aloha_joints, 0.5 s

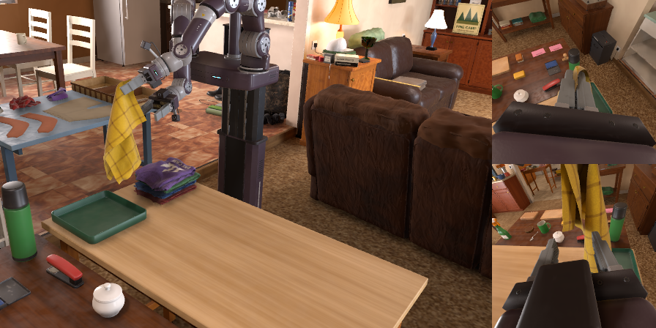R joints -41 38 50 75 33 -62 -10, 556 99 1192, 95 19 -23, 20 -98 0, 59. L joints -1 13 58 64 -57 -26 -150, 653 95 1298, 80 -39 -46, -52 -84 -19, 7. Torso joints 973. Base. Camera 1645 1269 1711, -75 -52 -40, -58 81 5
[-0.020, 0.223, 1.020, 1.109, -1.002, -0.458, -2.613, 0.07, -0.715, 0.664, 0.869, 1.303, 0.579, -1.076, -0.170, 0.62, 0.973, 0.000, 0.000, 0.000]

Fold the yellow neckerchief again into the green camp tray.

[-0.076, 0.160, 1.169, 1.009, -0.630, -0.379, -2.708, 0.07, -0.741, 0.661, 0.834, 1.307, 0.706, -1.030, -0.231, 0.62, 0.973, 0.000, 0.000, 0.000]
